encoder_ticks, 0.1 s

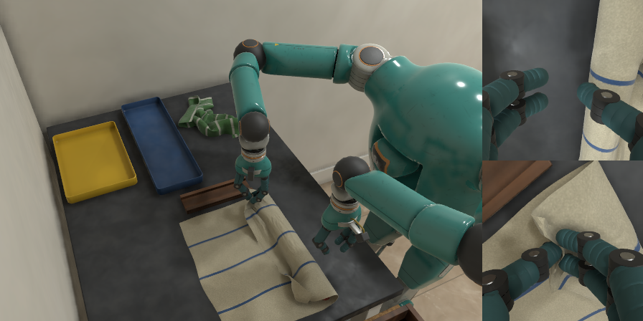R joints 99 62 -71 112 90 -88 -74, 464 -148 63, 0 -1 -100, -82 57 0, 0, tips 0 -10 147, 12 3 148, -12 3 147. L joints 123 61 -93 129 -82 73 90, 374 99 90, 0 0 -100, 100 -3 0, 23, tips 0 21 145, 12 -20 147, -12 -19 146. Torso joints 408. Base. Camera 833 576 932, -31 -67 -67, -91 42 0
3178,2755,1240,3320,3070,1051,1211,0,0,-10,147,12,3,148,-12,3,147,3450,2743,992,3511,1119,2875,3069,23,0,21,145,12,-20,147,-12,-19,146,408,0,0,2048

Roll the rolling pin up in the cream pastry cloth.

3168,2753,1234,3315,3055,1059,1216,0,0,2,142,12,-6,143,-12,-4,144,3450,2743,992,3511,1118,2875,3069,23,0,20,145,12,-20,147,-12,-20,146,408,0,0,2048
